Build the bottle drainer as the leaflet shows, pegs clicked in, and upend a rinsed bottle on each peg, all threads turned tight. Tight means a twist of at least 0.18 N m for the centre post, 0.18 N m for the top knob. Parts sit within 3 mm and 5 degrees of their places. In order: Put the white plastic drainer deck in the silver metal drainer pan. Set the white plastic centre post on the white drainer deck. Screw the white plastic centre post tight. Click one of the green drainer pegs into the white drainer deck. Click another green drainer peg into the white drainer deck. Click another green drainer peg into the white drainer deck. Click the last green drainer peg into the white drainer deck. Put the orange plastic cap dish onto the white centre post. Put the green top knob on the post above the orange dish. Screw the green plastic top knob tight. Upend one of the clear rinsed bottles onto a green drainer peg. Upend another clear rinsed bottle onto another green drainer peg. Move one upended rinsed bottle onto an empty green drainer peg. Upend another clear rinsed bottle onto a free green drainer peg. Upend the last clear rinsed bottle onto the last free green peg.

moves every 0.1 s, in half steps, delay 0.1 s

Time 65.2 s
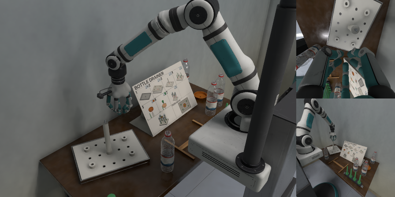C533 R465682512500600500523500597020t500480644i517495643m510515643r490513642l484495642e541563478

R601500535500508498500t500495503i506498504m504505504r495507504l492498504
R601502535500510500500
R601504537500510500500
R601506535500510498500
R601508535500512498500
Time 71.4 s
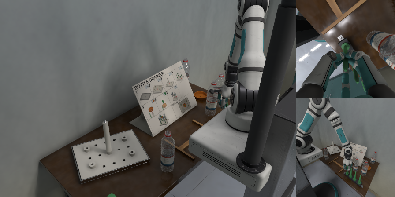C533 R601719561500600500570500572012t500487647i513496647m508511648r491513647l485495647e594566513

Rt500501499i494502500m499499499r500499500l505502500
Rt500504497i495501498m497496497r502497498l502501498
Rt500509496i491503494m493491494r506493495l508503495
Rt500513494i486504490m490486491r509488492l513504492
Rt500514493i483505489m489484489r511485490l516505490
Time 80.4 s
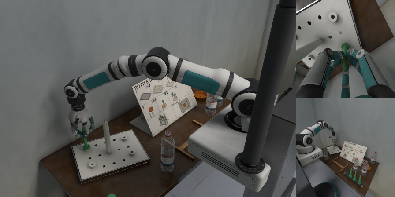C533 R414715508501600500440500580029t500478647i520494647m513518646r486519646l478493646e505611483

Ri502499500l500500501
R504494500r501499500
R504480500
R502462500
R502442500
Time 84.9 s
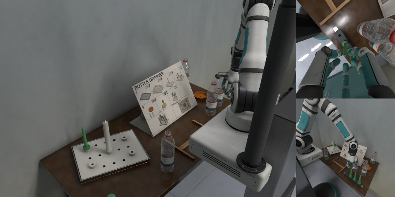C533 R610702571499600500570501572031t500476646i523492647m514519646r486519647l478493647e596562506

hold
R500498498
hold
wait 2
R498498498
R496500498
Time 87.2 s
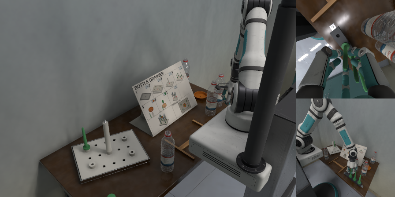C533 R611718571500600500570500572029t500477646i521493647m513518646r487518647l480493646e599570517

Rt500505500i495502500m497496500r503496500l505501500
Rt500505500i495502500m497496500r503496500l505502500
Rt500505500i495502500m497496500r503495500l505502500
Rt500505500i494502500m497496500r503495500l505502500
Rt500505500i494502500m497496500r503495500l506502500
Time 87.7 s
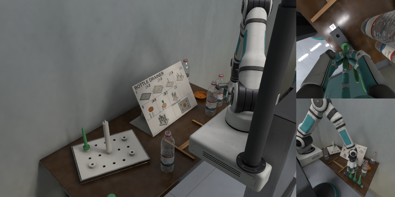C533 R611718571500600500570500572014t500485647i514496647m509513647r491512647l487496647e599570517

Rt500500499i499500499m497496500r501499499l501500499
R500500498t500503498i494501497m498497498r503495497l505501497
Rt500507496i489503493m494492494r507491493l511503493
Rt500511494i483506490m492489491r510487491l516506490
Rt500512494i483506489m491488491r510486490l517506489
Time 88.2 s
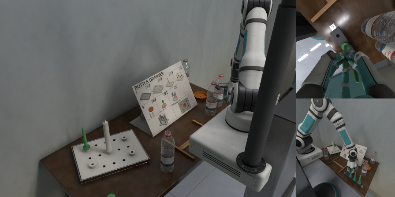C533 R611718571500600500570500572009t500487647i512496647m508510647r492510647l488496647e599570517

Rt500511494
Rl516505490
Rm492488491
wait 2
R500482498
R500462498
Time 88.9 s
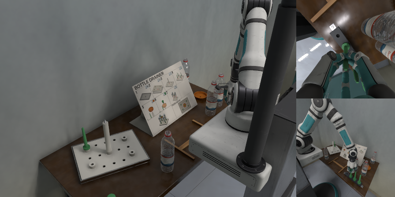C533 R611718571500600500570500572008t500488646i512497647m507510646r493510647l489497647e599570517

R500446498
R495440495
R472450485500496500500
R446468472500492500500
R425480460500488500500
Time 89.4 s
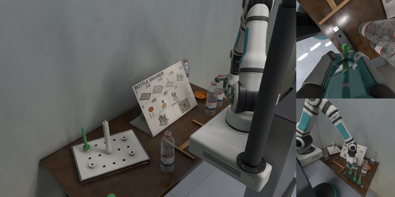C533 R607705569500600500568500573008t500488646i512497647m507510646r493510647l489497647e596563508

R410482454500484500500
R406486451500484500500
R406488451498486500500
R406490451498486502500
R406492451500484502500
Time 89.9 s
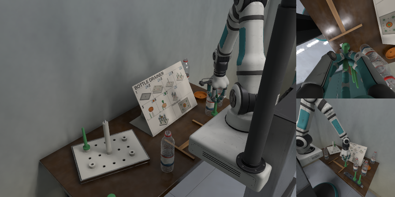C533 R582701556501600500557500582008t500488646i512497647m507510646r493510647l489497647e586557498

R406492451500486502500i483504490
R406492451498486502500
R406492451498484502500
R406494451500484500500
R406494451500484502500
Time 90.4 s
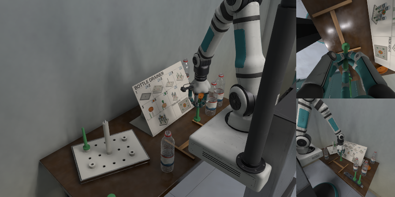C533 R556699543501600500545500589008t500488646i512496647m507510646r493510647l489497647e577553489

R405494449498484502500
R406494451498482502500
R406494451498480502500
R407492448498478502500
R407492448500474502500
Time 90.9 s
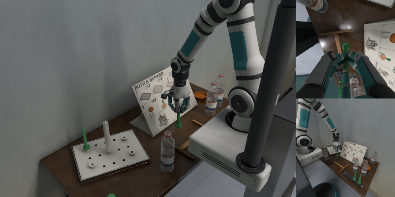C533 R529698528501600500529500596008t500488646i512496647m507510646r493510647l489497647e568553483

R407492448500470502500
R409492446498468502500
R416492449498464502500
R424494454498462502500
R431494460498462502500
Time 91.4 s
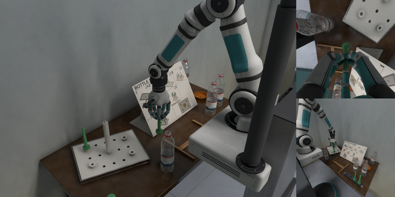C533 R505696514501600501498499600008t500488646i512496647m507510646r493510647l489497647e559554479

R435492463498462500500
R436494465498462500500
R429494464498462502500
R419496463500462502500
R411496462500464502500
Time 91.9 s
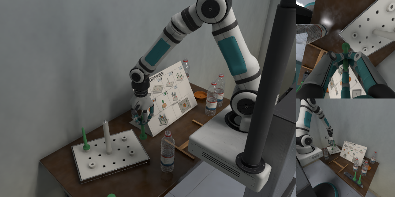C533 R485695503501600500463500593008t500488646i512496647m507510646r493510647l489497647e550557476

R405496463498466502500
R403496463498468500500
R403498463500472500500
R403498465500476502500
R404498467498478502500
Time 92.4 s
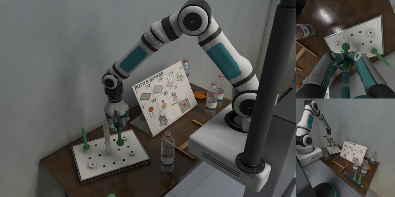C533 R457695493501600501436500577008t500488646i512496647m507510646r493510647l489497647e535566474

R402498467498478502500
R404498467500480502500
R410498468500484502500m493488492r509487491l516504490
R433498476500488502500
R458498485500492502500
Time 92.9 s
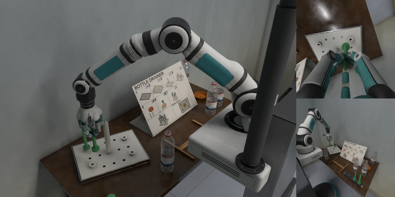C533 R431695484501600500424501564008t500488646i512496647m507510646r493510647l489496647e519580471

R481496492
hold
hold
hold
hold
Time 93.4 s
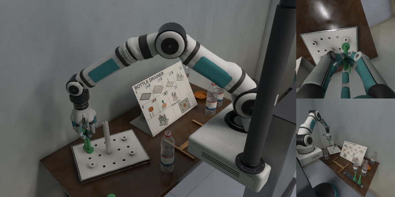C533 R426695482500600500422500562008t500488646i512496647m507510646r493510647l489496647e516584470

hold
R506496501
hold
hold
R504498502
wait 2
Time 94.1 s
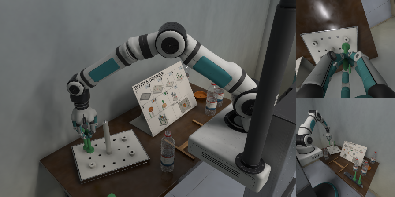C533 R427695483500600500422500563008t500488646i512496647m507510646r493510647l489496647e516583470

R502512496
R501530492500498500500
R503544490
R503550492
R504548496
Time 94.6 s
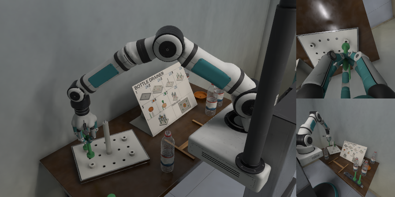C533 R427703481500600500421500562008t500488646i512496647m507510646r493510647l489496647e514586469

R504542498
R504532500
R504522500
R504520500
R504524500
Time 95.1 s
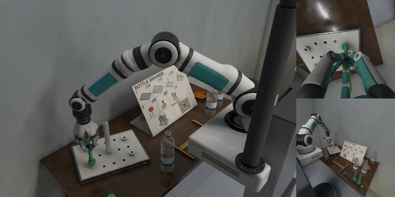C533 R426712481500600500421500562008t500488646i512496647m507510646r493510647l489496647e511592470

R506528499
R508528499
R510524499
Ri484505490m491488491r510487490l516505490
R508520499
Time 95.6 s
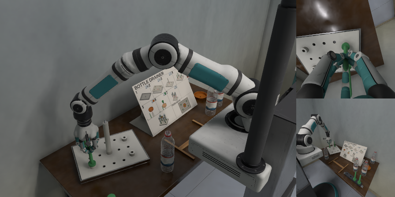C533 R426715481499600501421499562007t500488646i512497647m507510646r493510646l489497646e509593470

hold
R508518499
R506508499
R504498500t500508496i487504493m494491494r507490493l512504493
R504496500t500503499i496501498m498497498r503496498l504501498
Rt500500499i500500499m500500499r500500499l500500499
Rt500499500i501500500m500501500r500501500l500500499
R504498500r500500499l500500499
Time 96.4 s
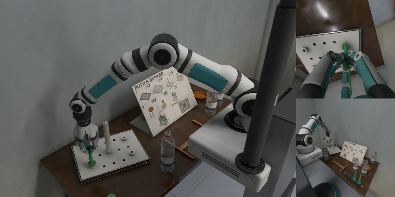C533 R426715481500600500421500562010t500488647i513496647m508511646r492511647l488496647e510593470

Rt500499500m501500500r500500499l499500500
Rt500497500i502499500m502502500r498502500l498499500
Rt500492500i507497499m505506500r496506500l493497500
Rt500491500i510496499m506508500r494508500l491497500
Ri507497500m504505500r496506500l493497500
Rt500497500r498503500
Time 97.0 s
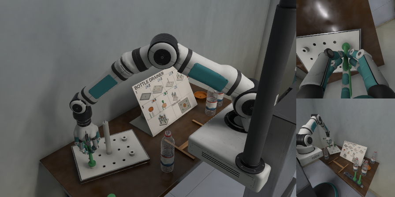C533 R427715481500600500421500562023t500480647i518494646m512516646r489516646l482494646e510593470

hold
R502494500
R502480500
R504462500
R504442500
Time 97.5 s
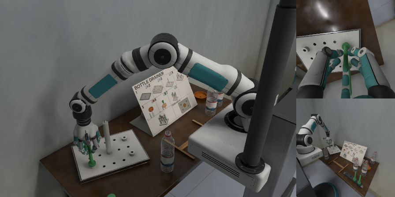C533 R426713481500600500421500562030t500477647i522493647m513519646r487519646l478493647e510592470

R506430501t500499500i501500500m501501500r499501500l499500500
R519440506500506500500
R538458512500514500500
R565468521500520500500
R588472530500520500500
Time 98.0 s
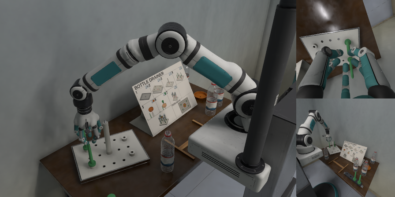C533 R430699482500600501425500566032t500476647i523493647m514519646r486519646l478493647e517582470

R603474534500518500500
R605478534500518498500
R602482532500518498500
R601484535500516498500
R601484537500516500500
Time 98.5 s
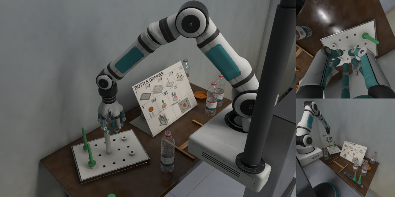C533 R457693491500600500438500578032t500476647i523493647m514520646r486520647l477493647e534566472

R603486536500516500500
R603488536500516498500
R601488539500516498500
R601490539500516498500
R601490541500518498500
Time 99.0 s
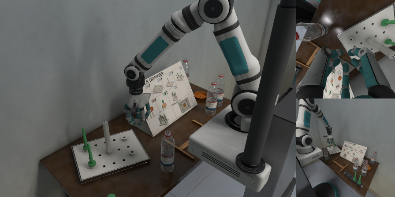C533 R484689501500600500451500587032t500476647i523493647m514520646r486520647l477493647e552556474

R600492543502520500500
R600494543502520500500
R598494545500520498500
R598496547500522498500
R597500551502524498500
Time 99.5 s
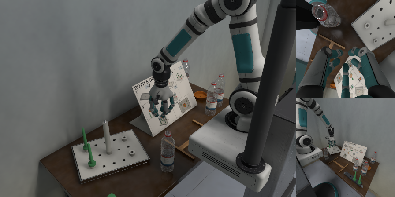C533 R511688513499600500467500595032t500476647i523493647m514520646r486520647l477493647e568551473

R595502553502526498500
R593504556500526498500
R591504558500528498500
R592508560502530498500
R590512562502532498500
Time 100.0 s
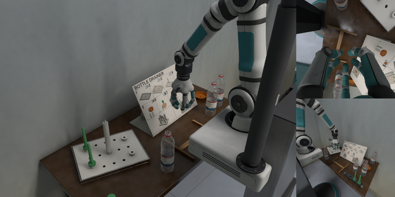C533 R537689528500600499492501600032t500476647i523493647m514520646r486520647l477493647e576549474

R588512562502532498500
R588514564502532498500
R588516564502532498500
R588514564502532500500
R590514560502530500500
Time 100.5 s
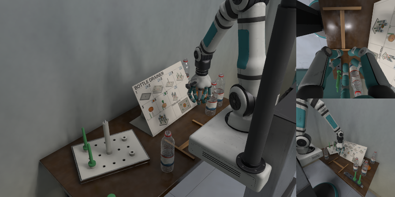C533 R561692545500600499522501597032t500476647i523493647m514520646r486520647l477493647e580551483

R591514558500528498500
R591514558500528498500
R591514558502526498500
R591514558502524498500
R593514556502524498500
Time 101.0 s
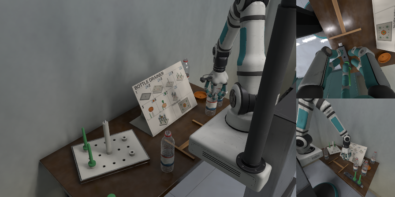C533 R586696560499600499548501588032t500476647i523493647m514520646r486520647l477493647e586555496

R593514554502522498500
R593514554500520498500
R591514552500518498500
R586512546502516498500
R564508535502512498500
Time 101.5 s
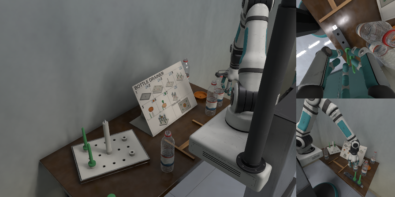C533 R611701575500600499564501576032t500476647i523493647m514520646r486520647l477493647e597563508

R541504523502508500500
R519500510
hold
R498498498500500498500
hold
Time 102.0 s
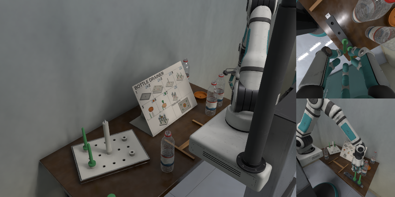C533 R622702581500600500569500572032t500476647i523493647m514520646r486520647l477493647e602567513

hold
hold
hold
R500498496
R497498494
hold
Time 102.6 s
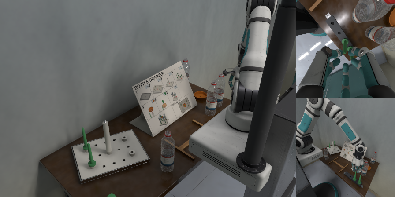C533 R621702581500600499569500572032t500476647i523493647m514520646r486520647l477493647e602567513

R498498498
hold
hold
R500516496
R502534496
R502552496
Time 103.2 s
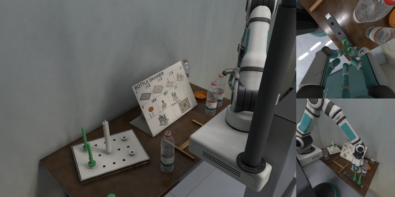C533 R621705581500600499569500572032t500476647i523493647m514520646r486520647l477493647e602569515

R500562498
R500556498
R500540498
R500520496
hold
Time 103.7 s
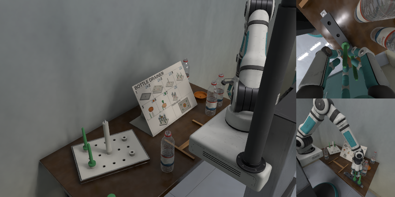C533 R621718581500600499569500572032t500476647i523493647m514520646r486520647l477493647e604575521

hold
Rt500502500i498501500m499499500r501499500l502501500
Rt500505500i495502500m497497500r503496500l505502500
hold
Rt500505500i494502500m497496500r503496500l505502500
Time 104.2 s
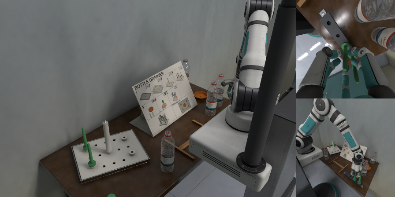C533 R621719581500600499569500572029t500478647i521493647m514519646r487519647l479493647e604575521

Rt500505500i494502500m498496500r503496500l505502500
Rt500505500i494502500m498496500r503496500l505501500
Rt500505500i494502499m497496500r503496500l505501500
Rt500505500i494502499m497496500r503495500l506502500
Rt500505500i494502500m497496500r503495500l506502500
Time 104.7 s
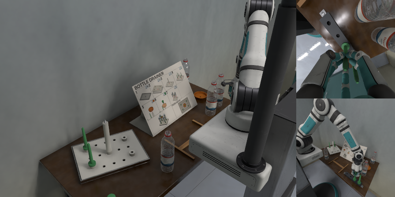C533 R621719581500600499569500572015t500486647i513496647m510513647r491513647l486495647e604575521

Rt500501500i499500500m497496500r501499500l501500499
Rt500502499i497500498m499499499r502497498l504501498
Rt500506496i491502494m496494495r505492494l510503494
Rt500511494i485505491m493490492r509488491l516505491
Rt500513493i482506489m491487491r510486490l518506489
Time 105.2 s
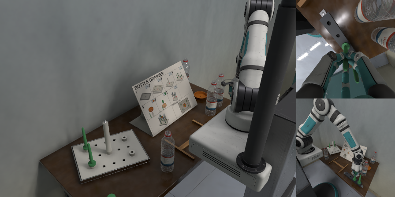C533 R621719581500600499569500572010t500488647i512496647m508511647r492511647l488496648e604575521

Rt500512493
hold
Ri483505490l517505490
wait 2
R500482498
R500464498
R500446498
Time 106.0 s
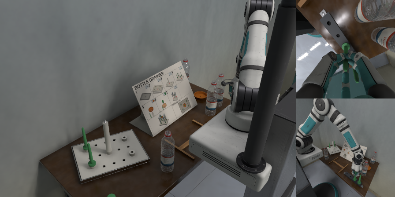C533 R621717581500600499569500572008t500489647i511497647m508510646r493511647l489497647e604574521

R496440496500498500500
R477450489500492500500
R452466481500486500500
R426474472500484500500
R409476466500484500500
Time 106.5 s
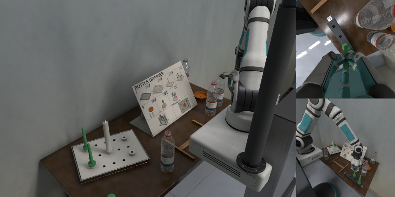C533 R616705579500600500565500576008t500489647i511497647m508510646r493511647l489497647e599566513

R401480463500486500500
R401484463500486502500
R401486463500486502500
R403486463500486500500
R403486463498486500500
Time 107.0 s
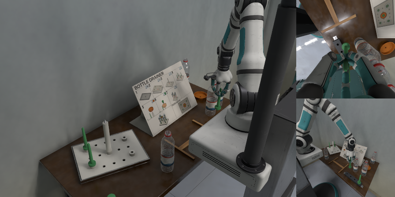C533 R589700569501600500554499584008t500489647i511497647m508510646r493511647l489497647e587559504

R401488463498488502500
R401490465500486502500
R401490465500486502500
R403490463498484502500
R403492463498484502500
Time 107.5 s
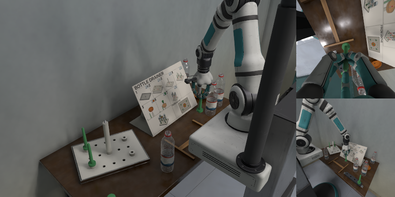C533 R562697559501600500542499591008t500489647i511497647m508510646r493511647l489497647e577556496

R401492465500482502500t500511494i483505489m491488491r508485490l517504489
R401492465500480502500
R402494467500476502500
R404496467498472502500
R408498468498468502500
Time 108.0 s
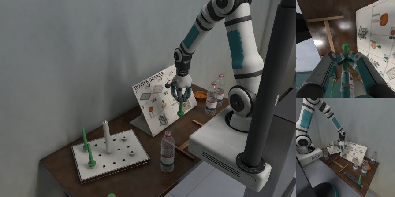C533 R534695550501600501524499597008t500489647i511497647m507510646r492510647l489496647e568556492

R412500470500464502500
R420500473500462502500
R427500478498462502500
R425500481498462502500
R421502479500464500500
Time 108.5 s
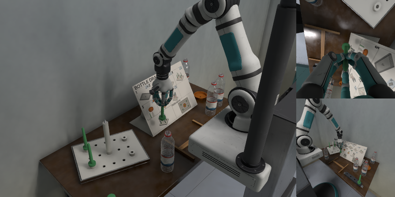C533 R510696542501600500491500600008t500489647i511497647m507510646r492510647l489496647e557559491

R411500476500466500500
R404498473498466502500
R400496473498470502500
R402496473500474502500
R402496475500476502500
